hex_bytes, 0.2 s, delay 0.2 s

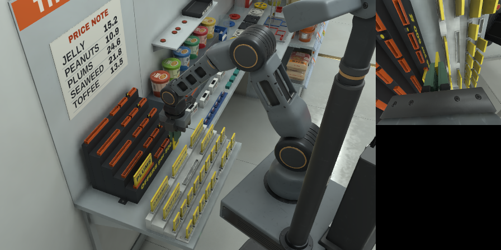R -46 916 993, 0 100 0, 91 0 -40, 5. Base. Camera 1897, 0 66 75, 100 0 0

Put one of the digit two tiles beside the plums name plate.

7D77168DA800800800FFF800800800
